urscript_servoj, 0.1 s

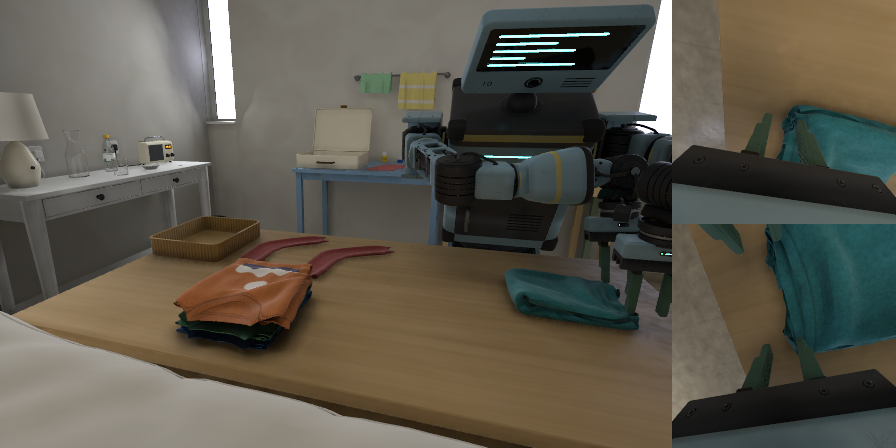R joints 115 -15 -87 88 70 -92 105, 395 186 42, 18 9 -98, -4 -99 -10, 34. L joints 119 37 -87 98 88 -94 -121, 528 182 43, -6 3 -100, -3 -100 -3, 34. Torso joints 299. Base. Camera 1243 -149 354, -92 -29 -27, -30 96 0
servoj([2.0040, -0.2534, -1.5208, 1.5416, 1.2133, -1.6020, 1.8244]) # right
rq_move(177) # right
servoj([2.0745, 0.6505, -1.5182, 1.7129, 1.5392, -1.6332, -2.1136]) # left
rq_move(177) # left
set_torso([0.299])
set_base([0.000, 0.000, 0.0000])

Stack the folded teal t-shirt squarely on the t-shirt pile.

servoj([2.0115, -0.2437, -1.5053, 1.5612, 1.2170, -1.6075, 1.8303]) # right
rq_move(173) # right
servoj([2.0891, 0.6424, -1.5120, 1.7079, 1.5510, -1.6552, -2.1099]) # left
rq_move(172) # left
set_base([0.000, 0.000, 0.0001])
